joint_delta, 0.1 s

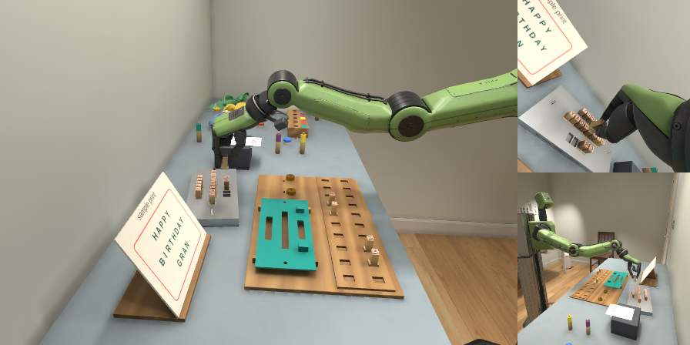R joints 64 28 40 -61 -9, 719 -517 132, 2 -32 -95, 95 -29 12, 1, tips 16 35 124, 16 58 126, 7 45 63, -10 43 56. Torso joints 616. Base. Camera 971 283 482, -36 -83 -42, -92 38 3

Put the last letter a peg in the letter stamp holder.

R490505492516506499t502514495i503485494m500500500r500499501 B500500500
